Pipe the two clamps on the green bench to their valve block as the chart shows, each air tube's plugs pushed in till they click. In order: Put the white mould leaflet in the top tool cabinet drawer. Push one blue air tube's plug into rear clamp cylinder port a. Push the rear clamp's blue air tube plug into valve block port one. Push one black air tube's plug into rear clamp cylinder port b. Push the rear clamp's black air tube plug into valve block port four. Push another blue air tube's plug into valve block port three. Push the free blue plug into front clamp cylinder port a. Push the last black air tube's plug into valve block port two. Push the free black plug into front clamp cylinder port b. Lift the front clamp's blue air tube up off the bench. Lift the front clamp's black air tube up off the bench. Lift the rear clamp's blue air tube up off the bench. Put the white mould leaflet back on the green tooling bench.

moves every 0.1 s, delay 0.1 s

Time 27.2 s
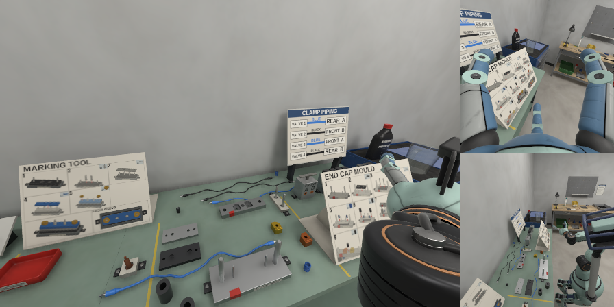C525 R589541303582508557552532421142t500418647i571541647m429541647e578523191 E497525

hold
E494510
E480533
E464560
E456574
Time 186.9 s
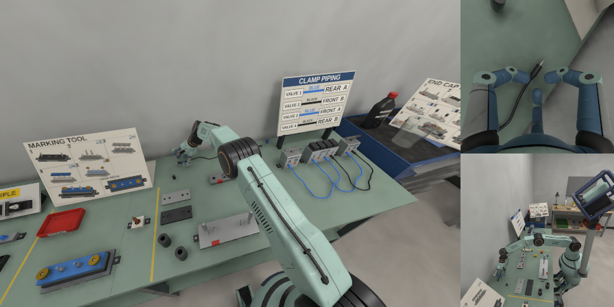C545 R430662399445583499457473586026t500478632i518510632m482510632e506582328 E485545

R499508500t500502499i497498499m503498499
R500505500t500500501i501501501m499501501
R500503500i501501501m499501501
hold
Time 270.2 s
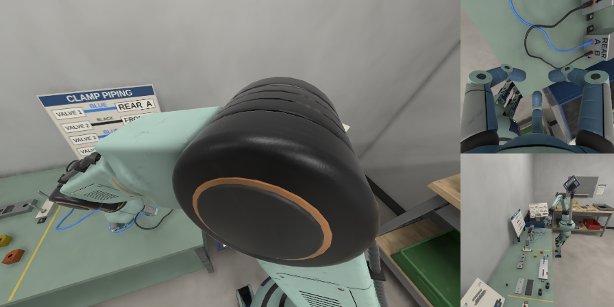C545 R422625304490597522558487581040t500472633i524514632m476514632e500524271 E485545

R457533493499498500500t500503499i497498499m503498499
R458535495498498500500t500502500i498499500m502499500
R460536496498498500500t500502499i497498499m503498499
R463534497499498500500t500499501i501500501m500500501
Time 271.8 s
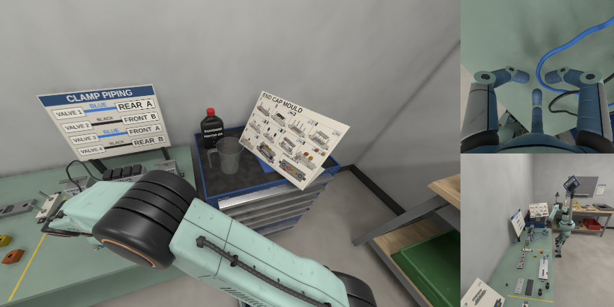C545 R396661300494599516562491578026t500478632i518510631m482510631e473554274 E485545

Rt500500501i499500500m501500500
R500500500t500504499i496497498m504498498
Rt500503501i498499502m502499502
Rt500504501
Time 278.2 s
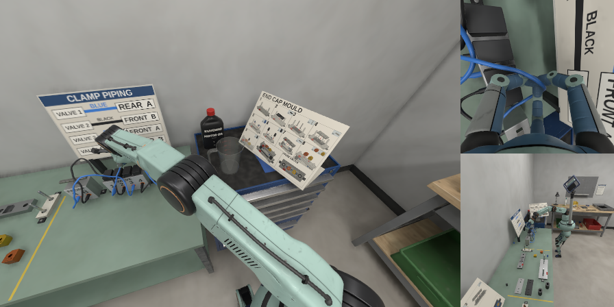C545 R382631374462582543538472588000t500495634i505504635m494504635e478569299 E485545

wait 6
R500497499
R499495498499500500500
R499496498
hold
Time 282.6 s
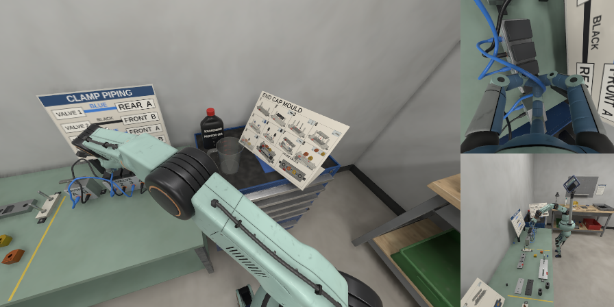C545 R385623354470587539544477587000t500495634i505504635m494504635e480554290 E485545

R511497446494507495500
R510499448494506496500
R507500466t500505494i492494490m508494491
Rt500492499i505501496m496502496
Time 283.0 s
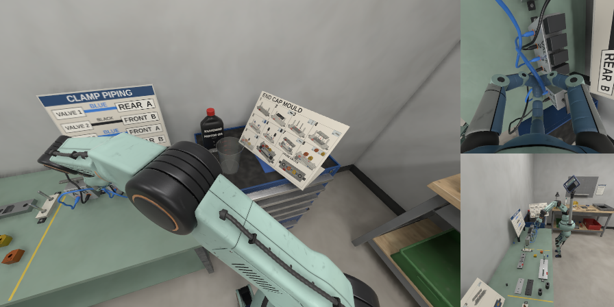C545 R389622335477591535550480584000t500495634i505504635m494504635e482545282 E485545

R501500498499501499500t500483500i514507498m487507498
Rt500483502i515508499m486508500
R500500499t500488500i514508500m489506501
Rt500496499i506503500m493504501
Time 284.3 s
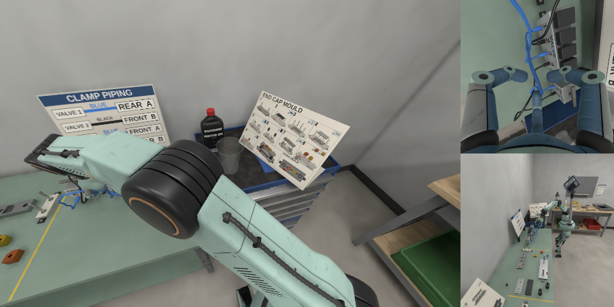C545 R393618329483594529552483584040t500472633i523514633m474515633e485540280 E485545

R543476492498504498500m501499500
R548475495499504499500t500499500
R549475495500503500500
R550475495500503499500
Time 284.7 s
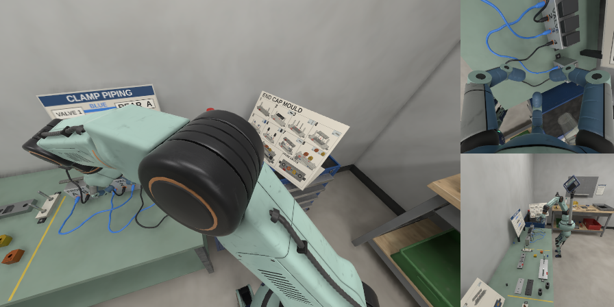C545 R409609326485595527555485582043t500471633i525515632m474515633e497529277 E485545

R550475496499504499500
R550475496499504499500t500499500i501500500
R550475496500504499500
R550476498500504499500
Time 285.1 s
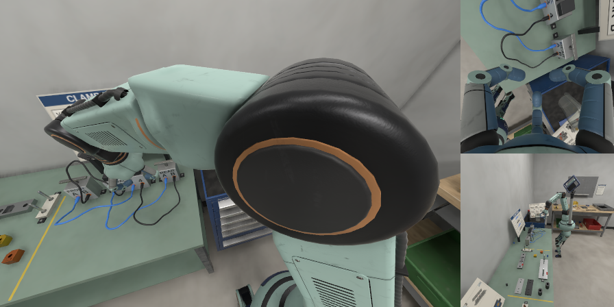C545 R430598324486595528559485579043t500470633i526515632m474515633e516516272 E485545

R551477501499503499500
R551477504499503499500
R550479507499503499500
R550480510499503498500
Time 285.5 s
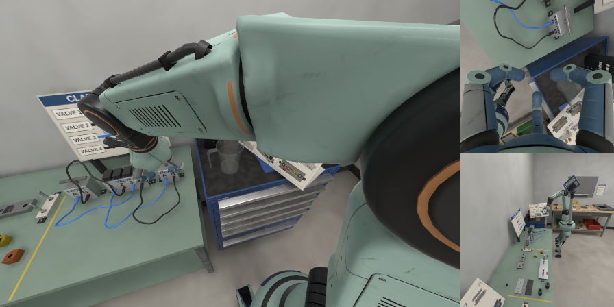C545 R454586325488595528563486576044t500470633i526515632m474515633e538508263 E485545

R551481513500503498500
R551482515500503499500
R552482516499503499500
R551482516499503499500
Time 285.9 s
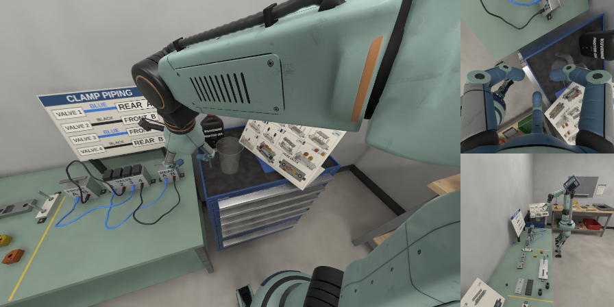C545 R473579330489595528566486574044t500470633i526515632m474515633e547507257 E485545

R550483517499503498500
R549484519499503498500
R548486521499503498500
R547487524500503497500m499501500
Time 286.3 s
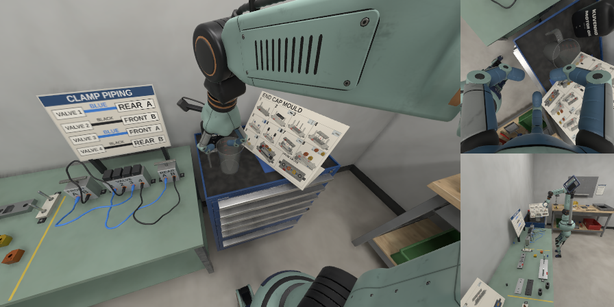C545 R498571338491596526569487571044t500470633i526515632m474515633e552506249 E485545

R546489527499503496500
R545492529498503496500
R543495533499503496500
R542496536499503496500
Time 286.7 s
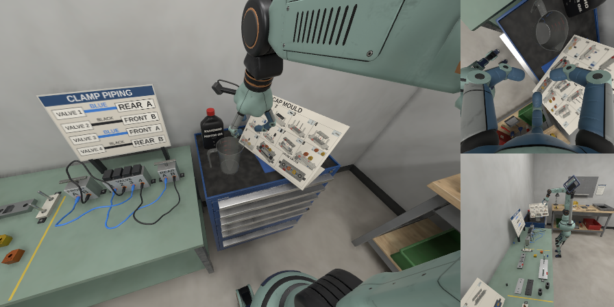C545 R517567349495597524571487569045t500470633i526515632m474515633e549506253 E485545

R541498538498503495500
R540500540498503494500
R539501541498502494500
R539501541498502495500
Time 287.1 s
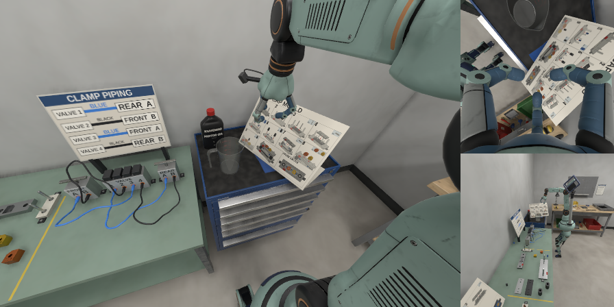C545 R532566363501598521573485567045t500470633i526515632m473516633e546508264 E485545

R540501541498503495500
R540501541498503495500
R538501540498503495500
R538501540498503495500
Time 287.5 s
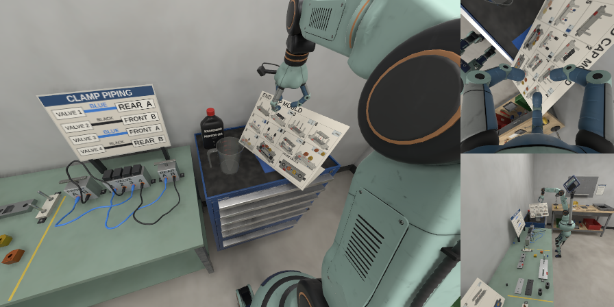C545 R549566381508598517574483565045t500470633i526515632m473516633e547513283 E485545

R539501541498503495500
R536501538499502495500
R522501523
R507500508500501498500
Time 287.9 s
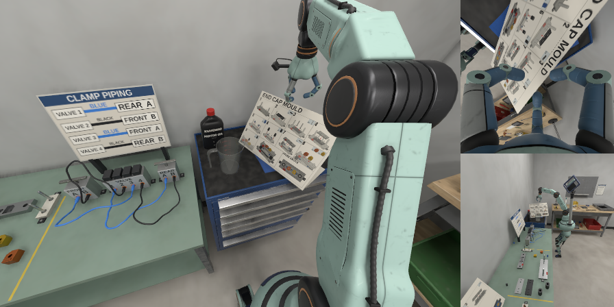C545 R567567399515598513575480563045t500470633i526515632m473516633e552527307 E485545

R500499500
hold
R501502501m501499500
R508509505499500502500
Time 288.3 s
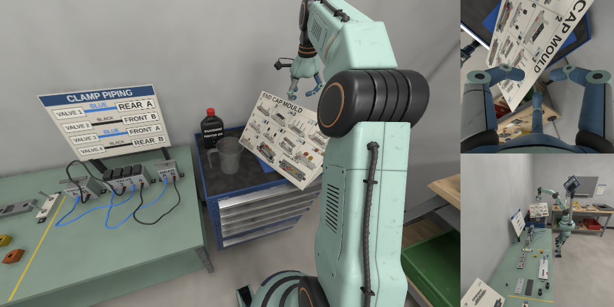C545 R568567400516598513575479562045t500470633i526515632m473516633e552528308 E485545

R516517510497500504500t500502500i499500500
R520522513496500505500t500501500
R518522511495500506500t500501500
R511520506496500506500t500504498i496498498m504498498
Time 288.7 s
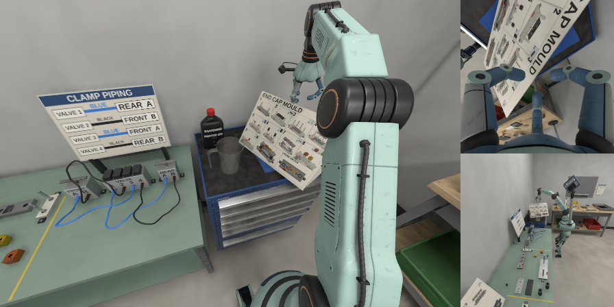C545 R574574403510599508576487563043t500471633i526515632m474515633e558537316 E485545

R505520502496500505500t500503500i497498500m503499500
R500519499495500505500t500505498i494496497m507496497
R496520497495500506500t500502501i498499501m502499501
R495520496495500506500t500503499i495497498m505497498
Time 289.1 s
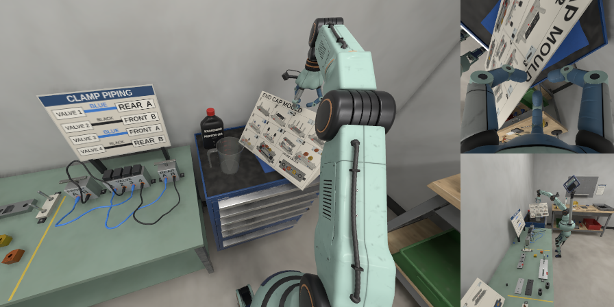C545 R576581404503600502577496564036t500474632i522513631m478513632e560541320 E485545

R494517495496500506500t500498501i501501502m499500502
R496511497497500504500t500504498i493496497m507496497
Rt500499501i502501502m498501502
hold
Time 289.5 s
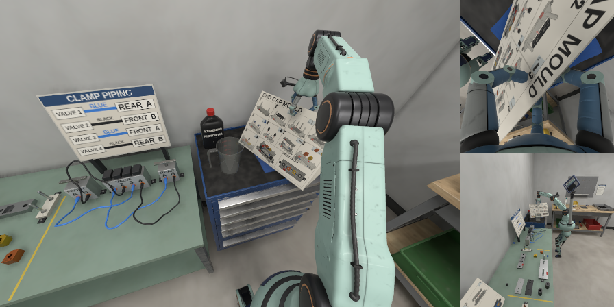C545 R573588402495600496577507563027t500477631i518511631m482510631e561542321 E485545

Rt500503501i498499502m502499502
Rt500505501i497498501
Rt500505500i496498500
Rt500505500i496497500m505497500
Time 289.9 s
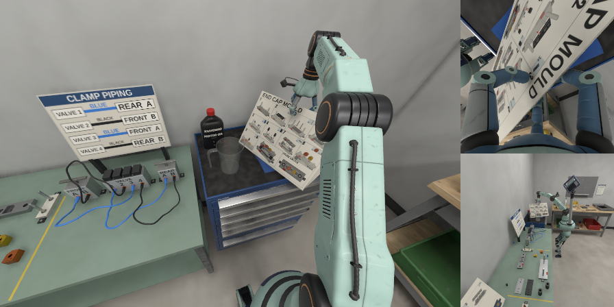C545 R573588402495600496577507563024t500480633i517510633m483510633e561542321 E485545

Rt500504500i496497500m504497500
Ri496497500m504497500
Rt500498500i495498500m505497500
Ri495498500m505498500
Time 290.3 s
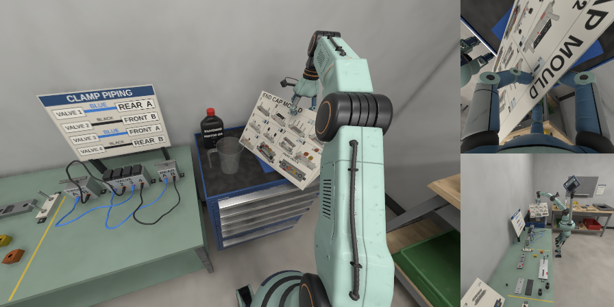C545 R573588402495600496577507563015t500483633i514507633m487507633e561542321 E485545

Ri495498500m505498500
Ri495497500m505497500
Ri495497500m505497500
Ri495497500
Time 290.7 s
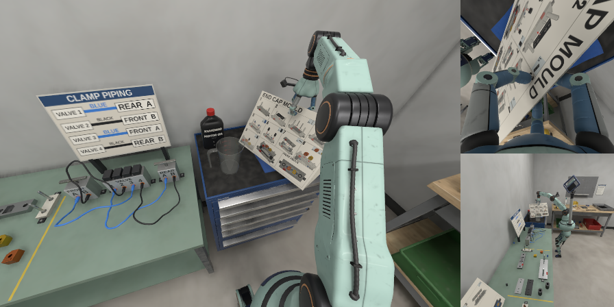C545 R573588402495600496577507563008t500481633i508505633m493504633e561542321 E485545

Rt500504498i497498497m503498497
Rt500510495i490495491m510495491
Rt500506500i497499499m503500499
Rt500503499i494497496m506498496
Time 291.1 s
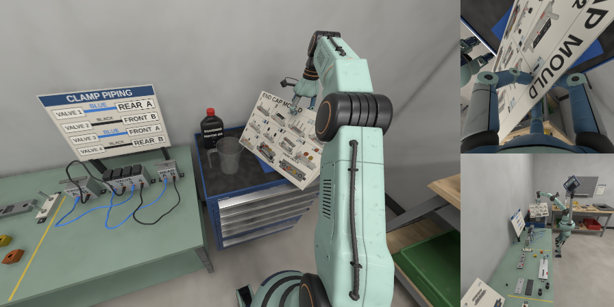C545 R573589402495600496577507563004t500484632i506503633m494502633e561542321 E485545

Rm506497496
hold
hold
hold
R493495494
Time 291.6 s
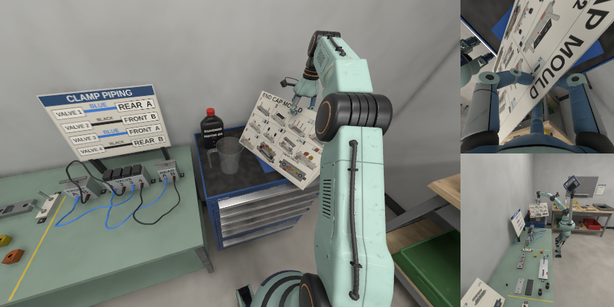C545 R573588402495600496577507563004t500484632i506503633m494503634e561542321 E485545

R485489488
R481485484t500503499i493497496
R481486484
R481487484501500499500m507497496
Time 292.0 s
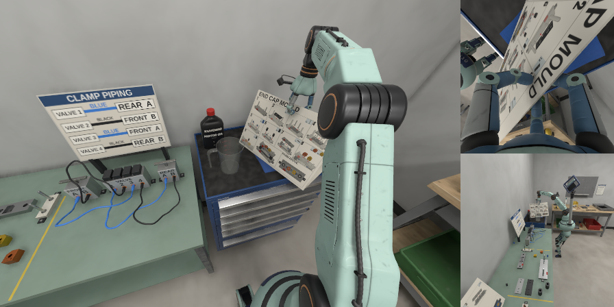C545 R567584397495600496577506563003t500484632i506503633m494502633e559536316 E485545

R481488484501500499500t500503498i493497495m508497495
R483490486501500499500t500504498i492496495m509496494
R487493490501500499500t500505498i491496494m510496493
R492495494501500499500t500505497i490496493
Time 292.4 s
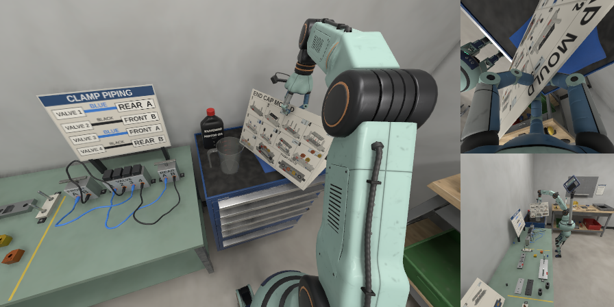C545 R560580391497600498577504563002t500485632i506502633m494501634e554528307 E485545

R496497496t500506497i489495493m511496492
R498498498t500506496i488495492m512495491
Rt500507496i488495491m513495490
Ri487494490m514494489
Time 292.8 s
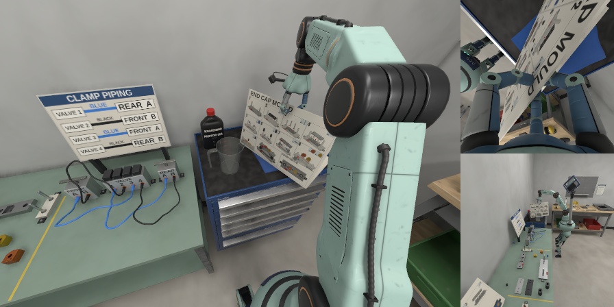C545 R558579390497600498577503563001t500486632i505501633m494501634e552525304 E485545

Rt500508495
Ri486493489m515493488
Rt500509494i485493488m516493487
R500496500i484493487
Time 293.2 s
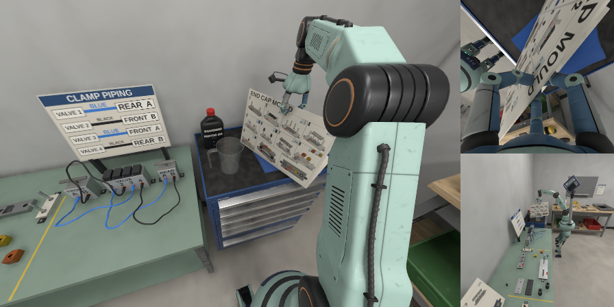C545 R558579390497600498577503563000t500486632i505501633m495501634e552525304 E485545

R502482501501501498500t500510494i484492487m517492486
R506468501503501496500t500510493i483492486m518492485
R512463497503500496500t500511493i482492485m518491484
R520465491503499497500t500512492i482491484m519491483
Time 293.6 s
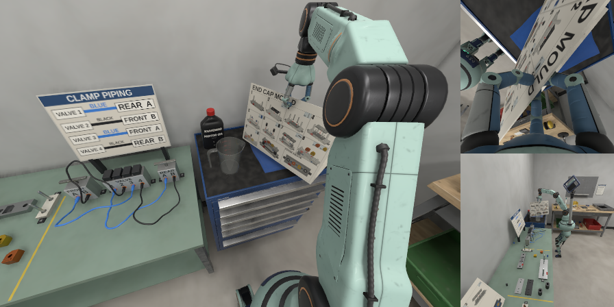C545 R561568390501600501578498563000t500486632i505501633m495501634e553525304 E485545

R531470483502498497500i481491483m520491482
R538472476501498498500t500513491i481490482m520490481
R539476471501496498500i480490482m521490481
R536479468501493498500i479490481m521490480
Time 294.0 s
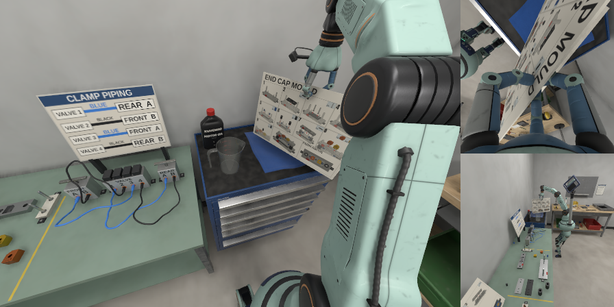C545 R576556381504600504575494566000t500487632i505501634m495501634e557520297 E485545

R530484464500490498500t500514490i479489480m522489479
R525487461500488499500t500514489i478489479m522489478
R521490457500485499500t500515489i478489478m523489477
R518492454499482499500
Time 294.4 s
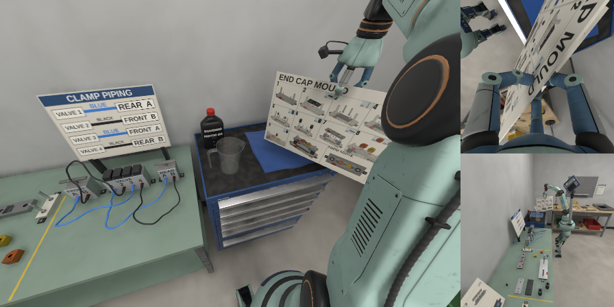C545 R587551364504600506562493578000t500487632i505501634m495501634e557513281 E485545

R517493454499481499500
R514494456499481499500
R509495457499482499500
R503496460499483499500
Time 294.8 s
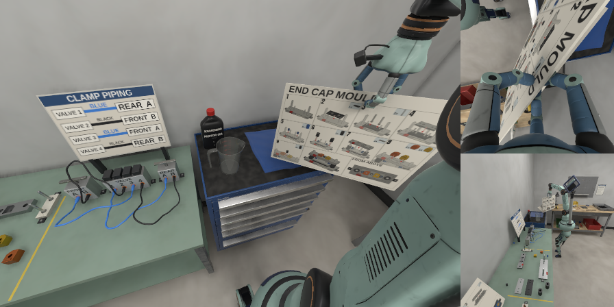C545 R593549345503600507537493593000t500487632i505501634m495501634e552508266 E485545

R494496464499484500500
R486497467498485500500
R477498472498487500500
R468499476498489500500
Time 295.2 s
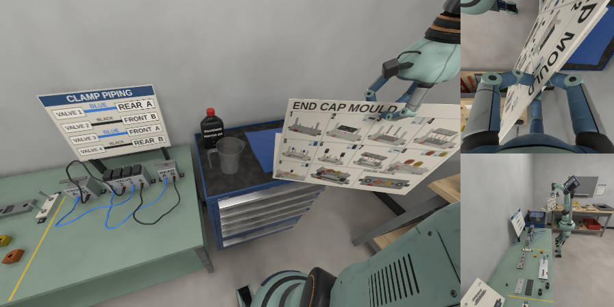C545 R589548332501600506518494598000t500487632i505501634m495501634e547506256 E485545

R458499481499490500500
R451500484499491500500
R448500486498492501500
R447501486498492501500
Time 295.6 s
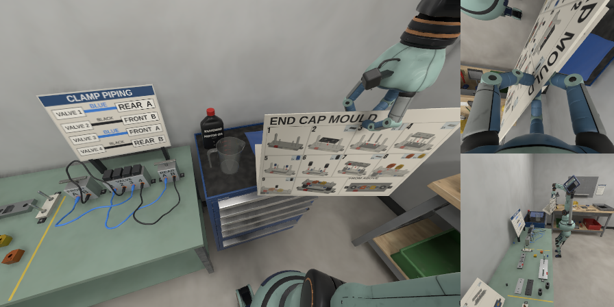C545 R568548323501600504502496600000t500487632i505501634m495501634e542507240 E485545

R446501487498491501500
R445501487499492501500
R445501487499492502500
R445502487498493502500
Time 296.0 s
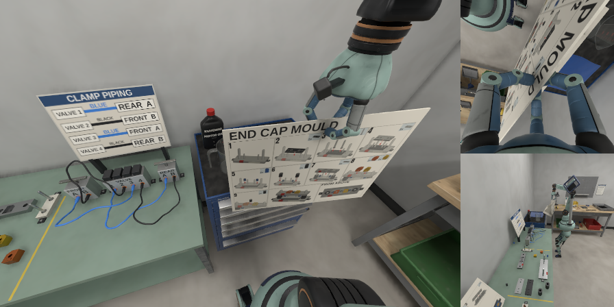C545 R545549317501600502489498599000t500487632i505501634m495501634e549507231 E485545

R446504488498494502500
R446506489498494502500
R445507488498495501500
R445508489498496501500
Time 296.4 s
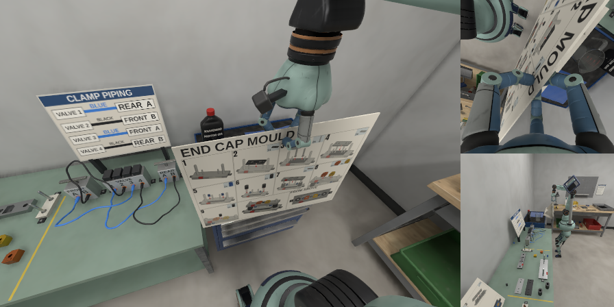C545 R525551312501600500481500598000t500487632i505501634m495501634e557507233 E485545

R445510489498497502500
R446512490498497502500
R445513490497498501500
R444514490497499501500
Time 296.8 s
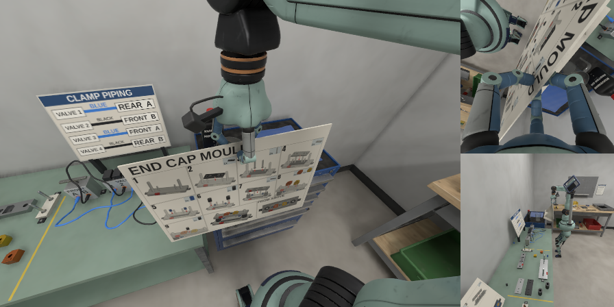C545 R499557306502600497476503597000t500487632i505501634m495501634e558506246 E485545

R445515490498499501500
R447515490498499501500
R446515490498499501500
R449514491498499501500
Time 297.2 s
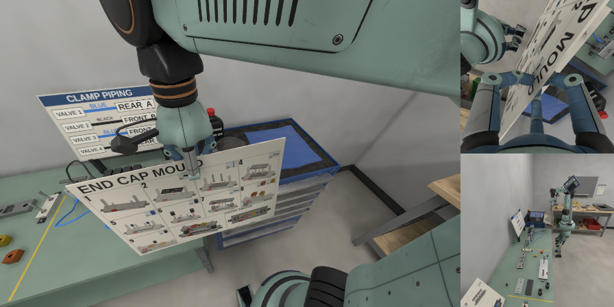C545 R476563302503600495474506596000t500487632i505501634m495501634e547507257 E485545

R467509494
R488503498499500501500
hold
hold
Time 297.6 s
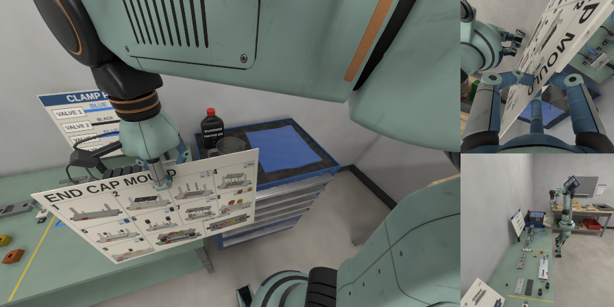C545 R468566300502600493473507596000t500487632i505501634m495501634e542507260 E485545

hold
B500502500
R500499500 B499504500
B498508500
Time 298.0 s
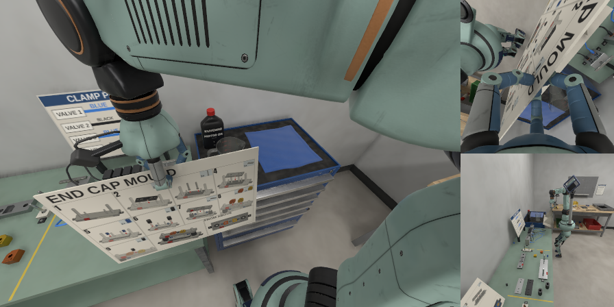C545 R468566300502600493474507596000t500487632i505501634m495501634e542507260 E485545

B498511500
B498515500
B497518500
B496520501
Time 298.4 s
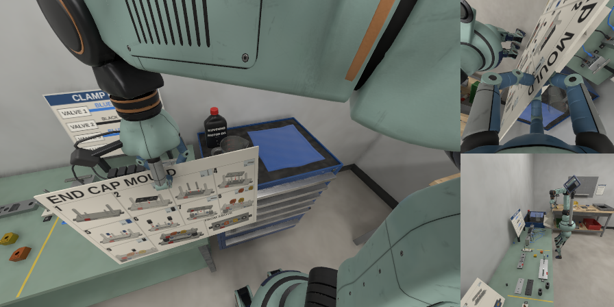C545 R468566300502600493474507596000t500487632i505501634m495501634e542507260 E485545

B495523501
B495526500
B495528500
B495530501
